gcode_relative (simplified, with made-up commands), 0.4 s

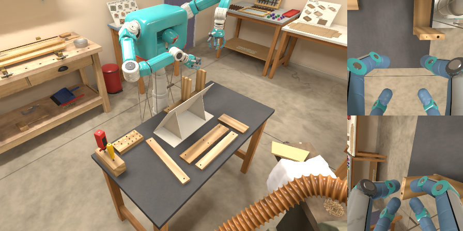R 396 -13 345, 19 80 -57, -57 -39 -72, 22, tips 0 -18 123, 18 0 123, 0 17 123, -18 0 123. L 412 154 425, -1 -1 -100, -72 -70 2, 56, tips 0 35 123, 34 0 123, 0 -34 123, -34 0 123. Base. Camera 1195 -1084 1033, -52 55 -65, 72 69 1

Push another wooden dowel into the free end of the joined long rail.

T1 G91 G1 X-10.3 Y-25.4 Z-14.2 A4.5 B-22.1 C12.2 S21.8
T2 G91 G1 X0.0 Y0.0 Z0.0 A0.0 B0.0 C0.0 S55.2
